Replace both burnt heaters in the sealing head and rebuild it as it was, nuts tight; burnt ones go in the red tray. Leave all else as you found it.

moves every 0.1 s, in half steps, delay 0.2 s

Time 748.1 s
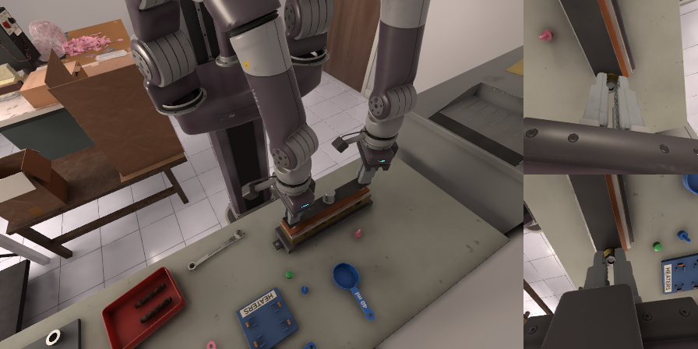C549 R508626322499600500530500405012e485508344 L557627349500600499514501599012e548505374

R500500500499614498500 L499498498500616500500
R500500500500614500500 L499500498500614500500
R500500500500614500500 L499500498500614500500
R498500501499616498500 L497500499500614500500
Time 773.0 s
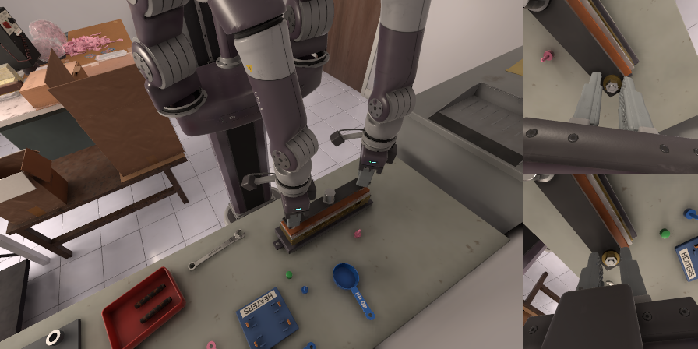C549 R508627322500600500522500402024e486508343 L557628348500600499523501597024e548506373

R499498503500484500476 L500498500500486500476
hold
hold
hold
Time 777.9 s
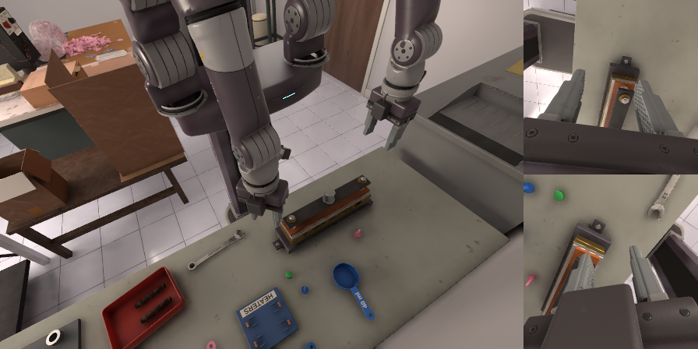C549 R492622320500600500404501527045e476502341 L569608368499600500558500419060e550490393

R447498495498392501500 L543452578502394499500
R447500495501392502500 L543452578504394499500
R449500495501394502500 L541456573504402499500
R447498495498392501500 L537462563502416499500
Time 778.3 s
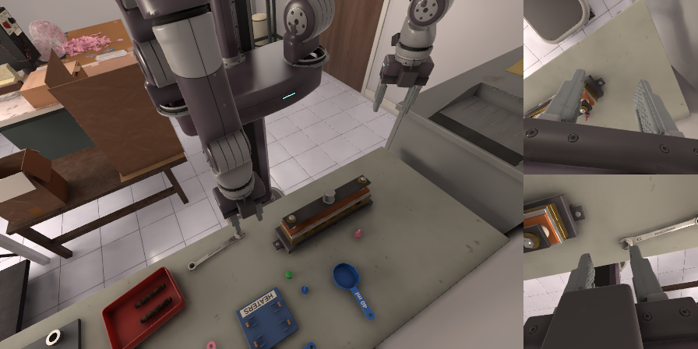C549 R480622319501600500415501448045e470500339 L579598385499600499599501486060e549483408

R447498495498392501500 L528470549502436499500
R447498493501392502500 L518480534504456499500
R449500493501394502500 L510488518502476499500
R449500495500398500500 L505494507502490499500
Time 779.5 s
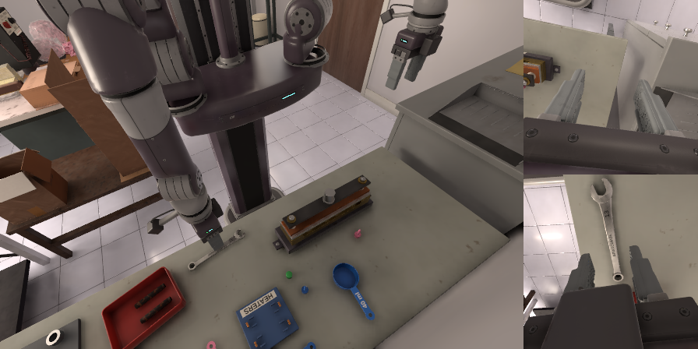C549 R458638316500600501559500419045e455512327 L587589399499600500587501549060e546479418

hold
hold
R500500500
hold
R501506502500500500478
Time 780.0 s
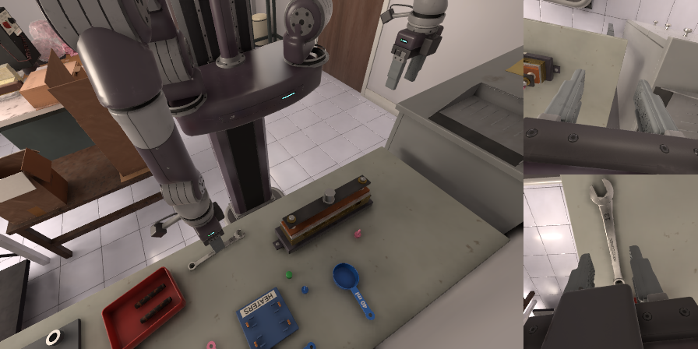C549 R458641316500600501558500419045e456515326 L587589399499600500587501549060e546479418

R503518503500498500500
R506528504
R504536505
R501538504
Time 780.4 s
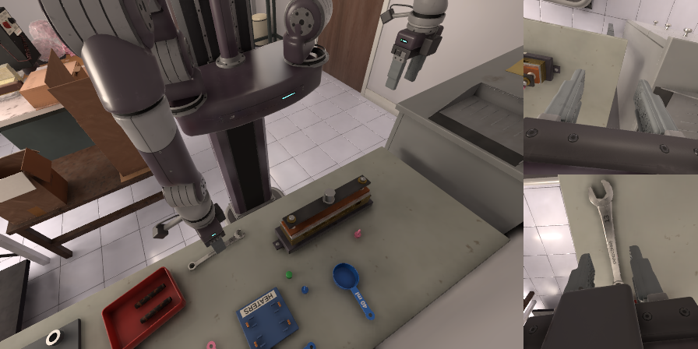C549 R458643316500600501559500419045e456518326 L587589399499600500587501549060e546479418

R501532502
R498524501
R498516501
R500508500
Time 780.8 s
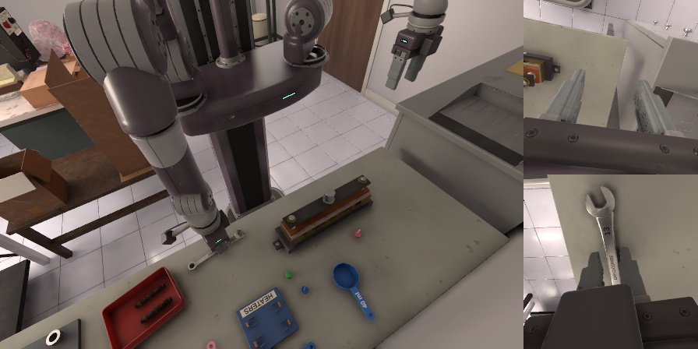C549 R459651316500600501559501419023e457526326 L587589399499600500587501549060e546479418

hold
R498500501500500500477
hold
hold
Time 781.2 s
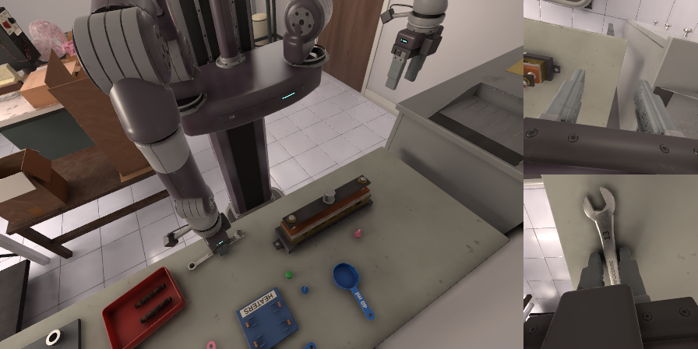C549 R459654316500600501559500419023e457528326 L587589399499600500587501549060e546479418

hold
hold
hold
R501486502
R500466500
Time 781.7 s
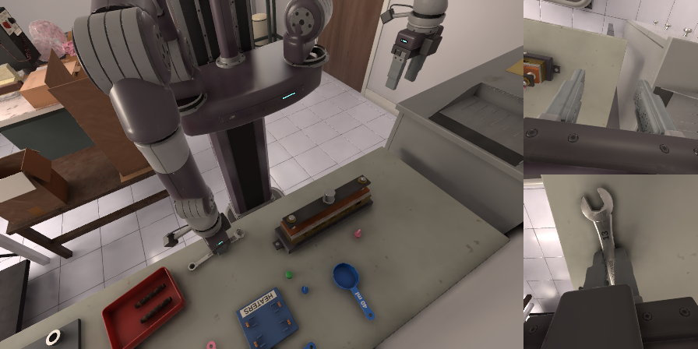C549 R459654316500600501559500419014e457528326 L587589399499600500587501549060e546479418

R500434500e501436497 Le500502500
R501408502e499410504 Le500504500
R501390502500500500500
R506386504500502500500
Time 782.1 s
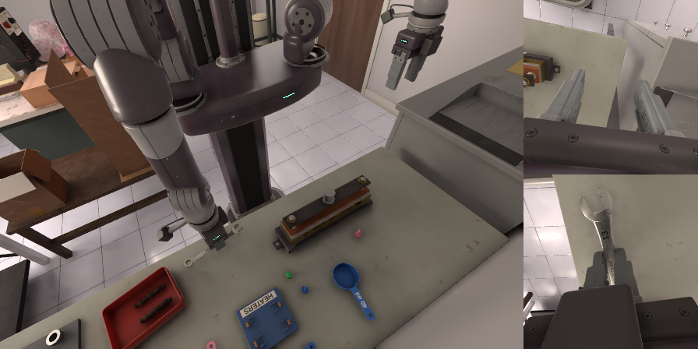C549 R459643316500600500559500419013e457520326 L587589399499600500587501549060e546479418

R524406515502510499500
R547432526502520499500
R573460540500532500500
R596484551500542500500
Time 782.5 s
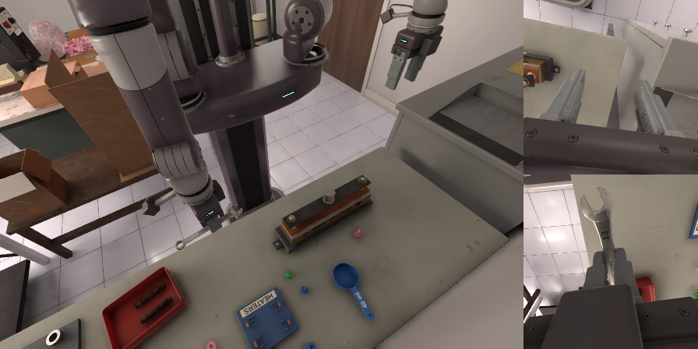C549 R463621318501600500554500416013e457499336 L587589399499600500587501549060e546480418

R607496557502546499500
R609498561501546497500
R609500561501548497500
R611500562501550497500
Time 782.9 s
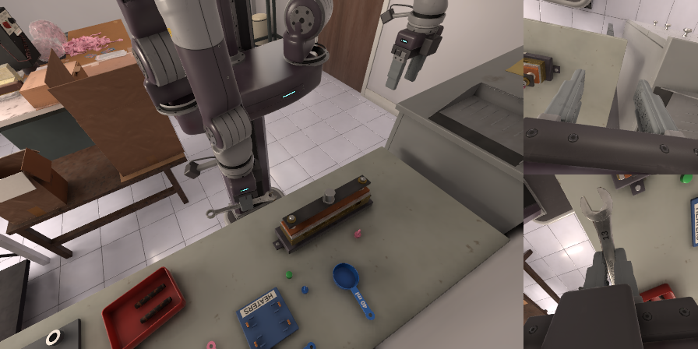C549 R481618328499600499530500404013e469495346 L587589399499600500587501549060e546480418

R609500563503548497500
R611500562503548497500
R609500561501548497500
R609500561501548497500
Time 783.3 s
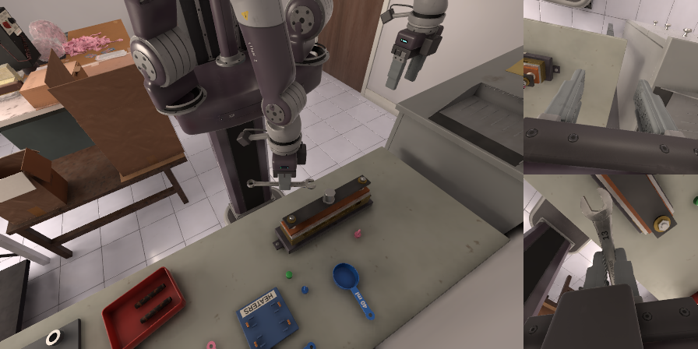C549 R508618343499600500489499401013e484497356 L587589399499600500587501549060e546480418

R603500557501544496500
R591502553501540497500
R565516539501530497500
R540532522501518497500
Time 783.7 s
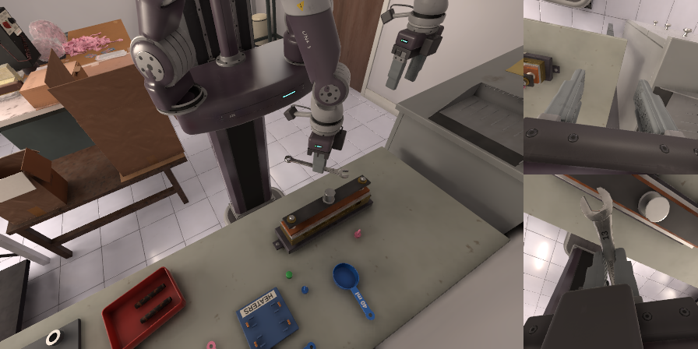C549 R531618355500600499456499410013e496501365 L587589399499600500587501549060e546480418

R519538510
R504532505 L496498499
R499518503499502498500
hold
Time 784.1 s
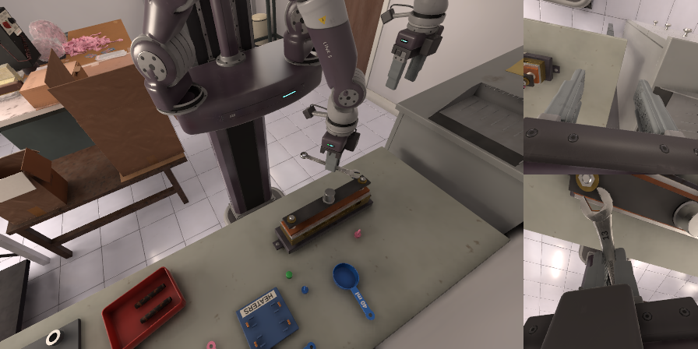C549 R539625359500600500446500416013e503509368 L587589399499600500587501549060e546479418

R496500501500500500500
hold
hold
hold
hold
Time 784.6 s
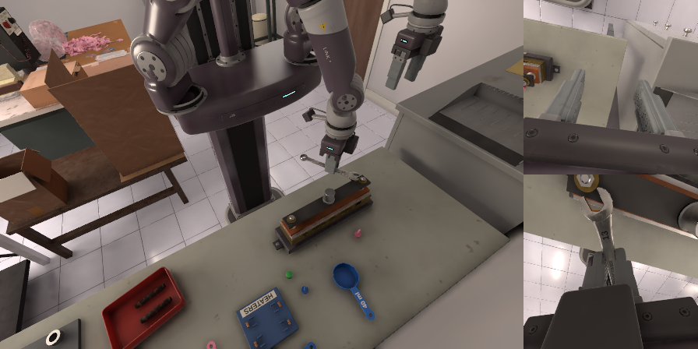C549 R539626359500600500445500416013e504510368 L587589399499600500587501549060e546479418

hold
R496498499
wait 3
R500500500
R502502499
R504504499
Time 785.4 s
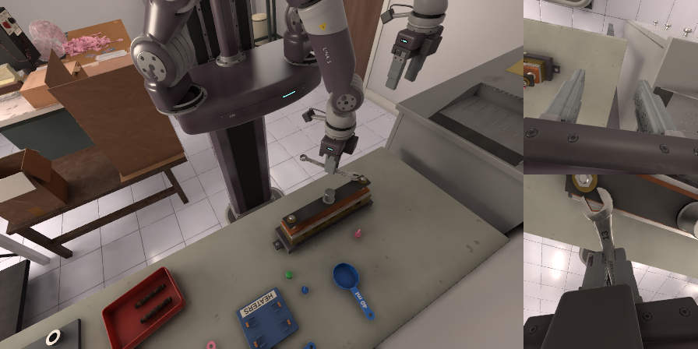C549 R539626359500600500445500416013e504510368 L587589399499600500587501549060e546479418

R506502498
R508500497
R508498497
R509498497
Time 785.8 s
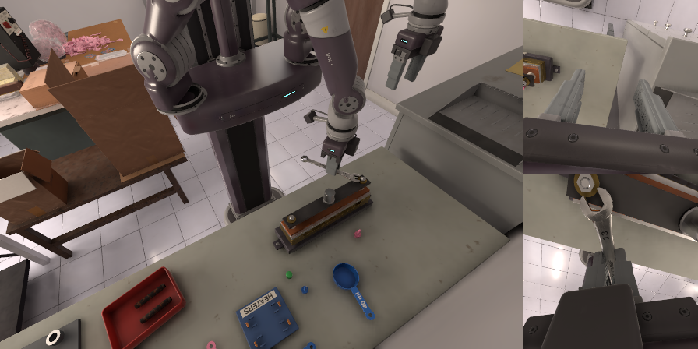C549 R540627359500600500445500416013e505512368 L587589399499600500587501549060e546479418

R509498497
R509498497
R508498499
R506498500
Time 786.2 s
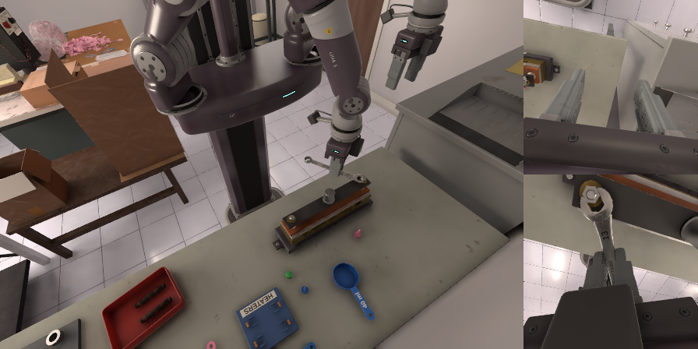C549 R542627358500600500445500417014e506513367 L587589399499600500587501549060e546479418

R506498498
R506498498
hold
hold
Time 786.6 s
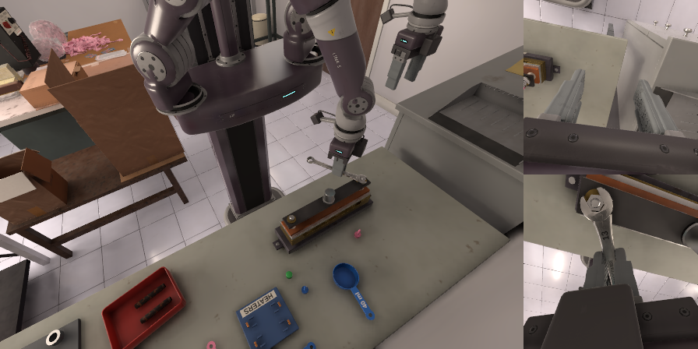C549 R544628358500600500445500417013e506513367 L587589399499600500587501549060e546479418

hold
R510498505499516498500
R514498514499530498500
R514498516501534497500
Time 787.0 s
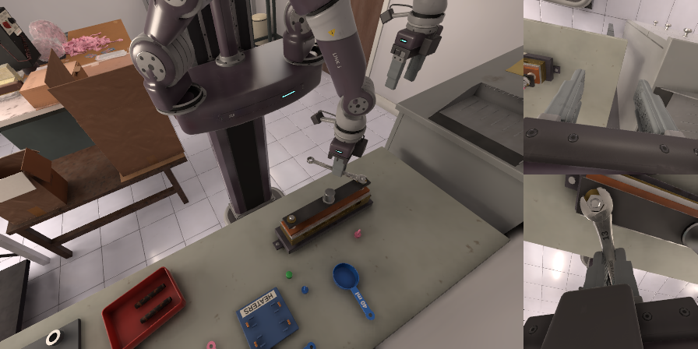C549 R544628358500600500443500418014e507514367 L587589399499600500587501549060e546480418

R514496514501534497500
R515496514501536497500
R515496514501536496500
R517498511499536496500
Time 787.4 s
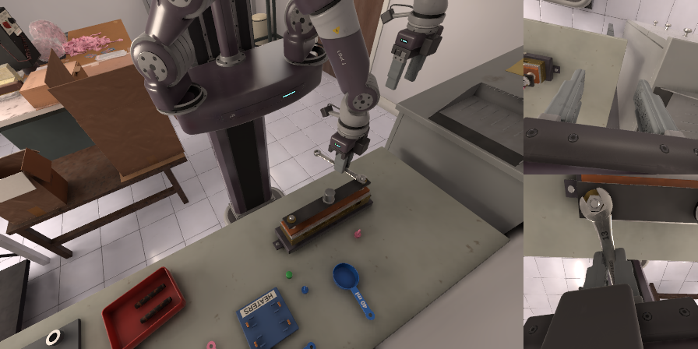C549 R547628361499600500423499436014e508514369 L587589399499600500587501549060e546480418

R519498510499536498500
R520496508501538497500
R519498506501536497500
R521498505499538498500
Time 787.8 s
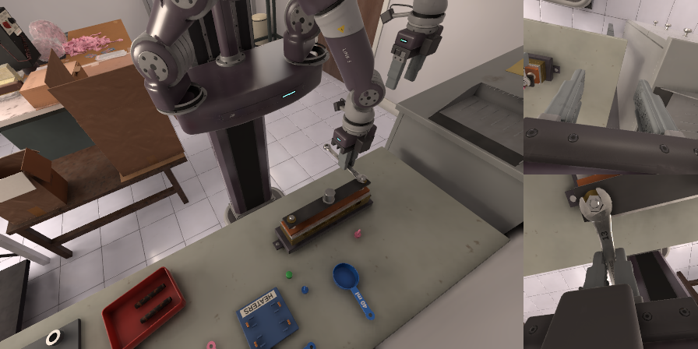C549 R550628364499600499409499459014e509516371 L587589399499600500587501549060e546479418

R520498503499538498500
R522498501501538497500
R522498501501538496500
R521498499499538496500
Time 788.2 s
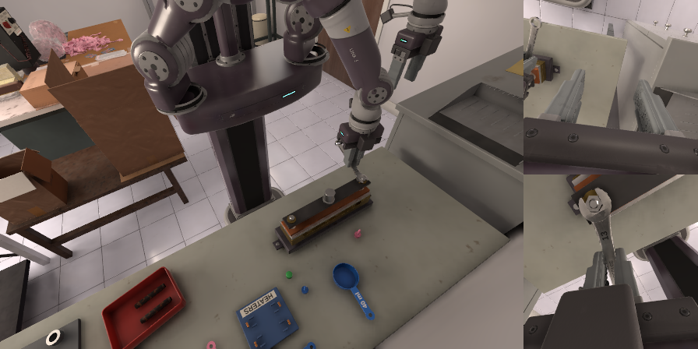C549 R554628365499600499402499482014e511518372 L587589399499600500587501549060e546479418

R522498496499536498500
R521498495499536498500
R523498492499538496500
R522498490499538496500
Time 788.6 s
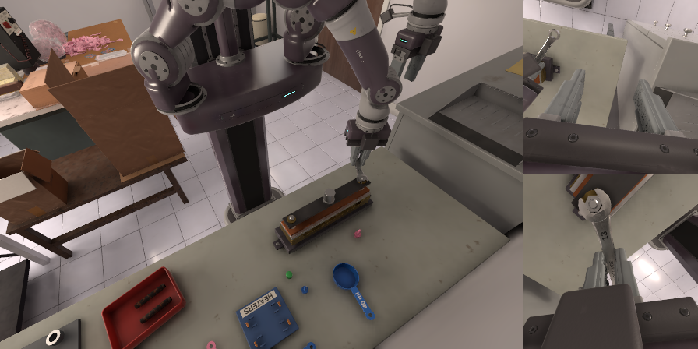C549 R559628365499600500401499512014e513520372 L587589399499600500587501549060e546479418

R523498488499538496500
R523498486499538496500
R522498484499538496500
R521498482499538496500
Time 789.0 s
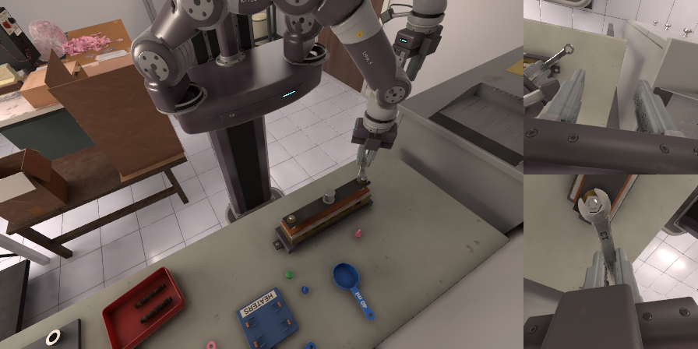C549 R563627365499600500407499537014e514523372 L587589399499600500587501549060e546479418

R520498480499538496500
R520498478499540496500
R518498474497540499500
R518498472497538499500
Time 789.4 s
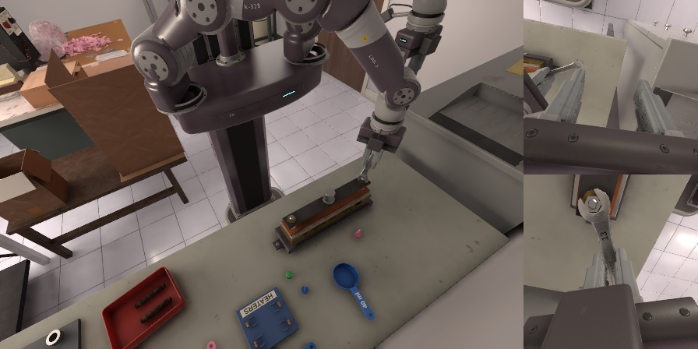C549 R567627363499600500420499559014e516526371 L587589400499600500587501549060e546479418

R516498473497536497500
R511498477497524497500
R506498481497512497500
hold
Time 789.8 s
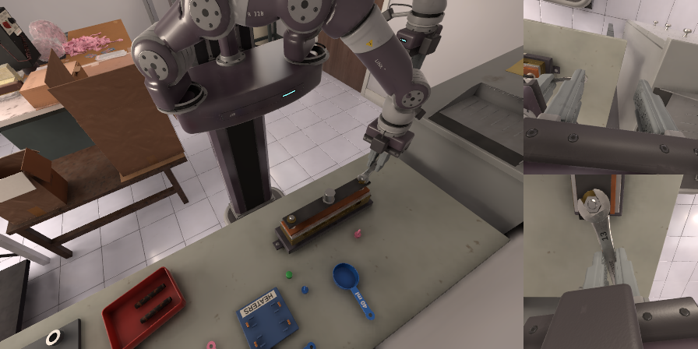C549 R570627360498600501436498577014e517528369 L587589400499600500587501549060e546479418

hold
R497498491497494497500
R492498496497486497500
R494496506498486501500
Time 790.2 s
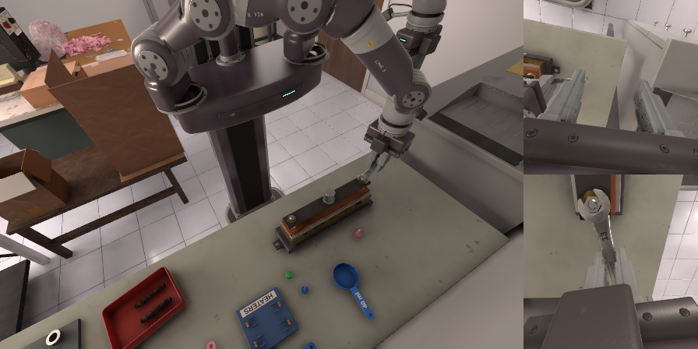C549 R570627360499600501436499577014e517529369 L587589400499600500587501549060e546479418

R496492514498488501500
R502474516500492500500
R500458513500496500500
R489458504500492500500
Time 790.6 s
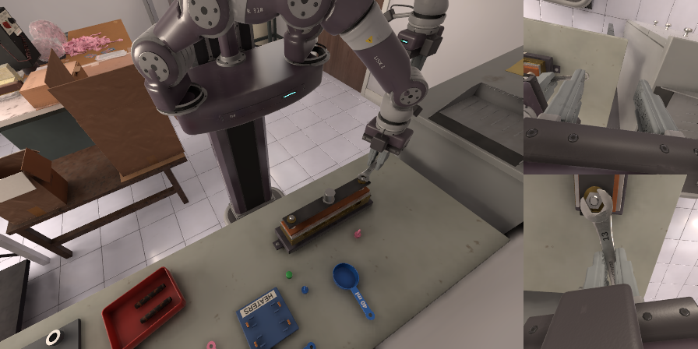C549 R570626362500600499429500571014e516527371 L587589399499600500587501548060e546479418

R475462494500480500500
R450476479501464502500
R429490466501448502500
R408498456500432500500
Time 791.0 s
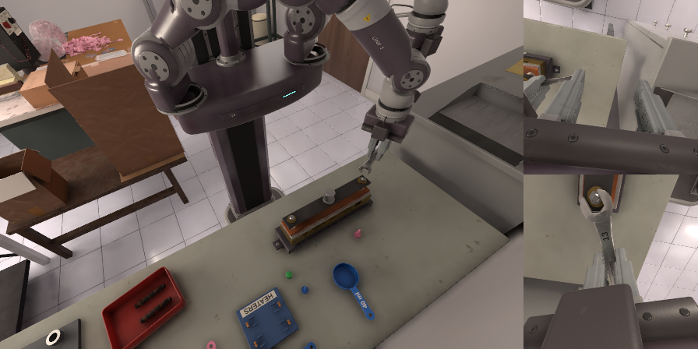C549 R566618362500600499421501562014e513519371 L587589399499600500587501549060e546479418

R393498451500422500500
R388496448499420503500
R386496449499418503500
R389498450499418503500
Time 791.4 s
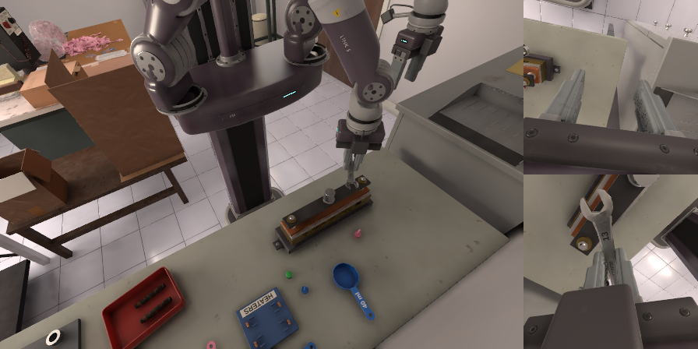C549 R546618352501600500401501513014e504509365 L587589399499600500587501549060e546479418

R388498448499418503500
R386498449501418502500
R386498449501418502500
R386498447499418503500
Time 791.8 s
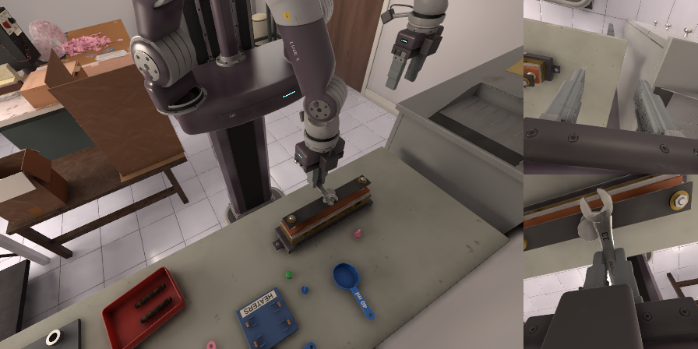C549 R521618340501600500413501452014e492501358 L587589399499600500587501549060e546480418

R388500448499418503500
R402500456499428503500
R416502462498440501500
R439516473498456501500
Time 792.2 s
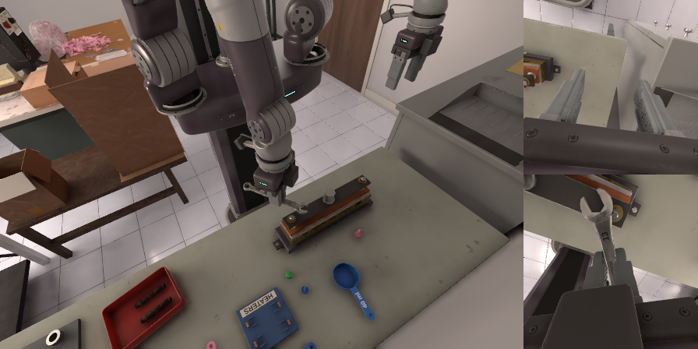C549 R498618329501600501457501410014e479497349 L587589399499600500587501549060e546480418

R463532486499474503500
R483538493
R495532498
R498518501
